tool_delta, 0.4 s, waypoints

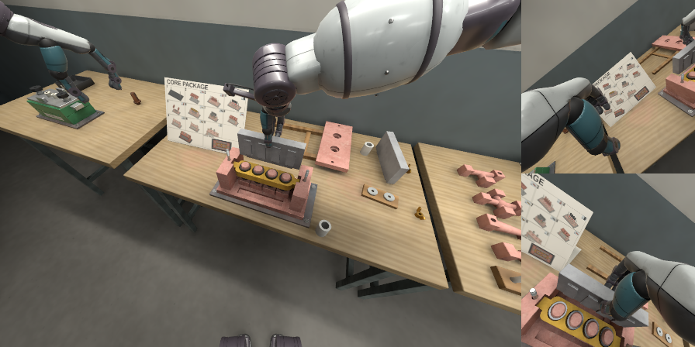R 35 375 453, -3 100 -8, 32 8 94, 24, tips 22 36 153, 29 81 154, 6 80 154. L -461 234 498, 1 100 -1, -49 0 -87, 69, tips 21 -13 153, 29 -103 155, 6 -103 155. Base. Head 0 51. Camera 616, 0 78 63, 100 0 0

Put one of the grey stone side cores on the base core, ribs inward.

R500505551500500499486t501527491i500482494m500489495 L500501499500500500499t500501500i500500500m500500500 B500500500
